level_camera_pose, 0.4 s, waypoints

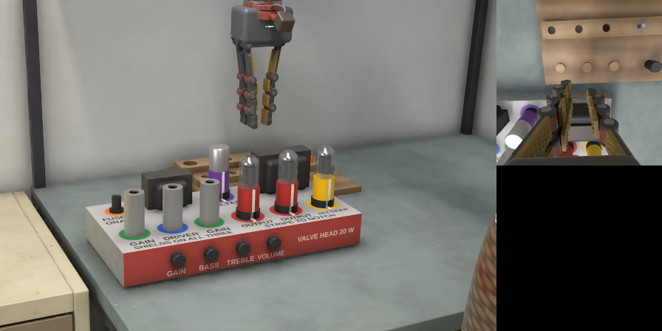R 28 345 1316, 0 100 -1, 89 1 46, 20. Base. Camera 505, 1 32 95, 100 -3 0
R507586579500600499589501546020 B500500500

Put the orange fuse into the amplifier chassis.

R526592611500600500589500546020
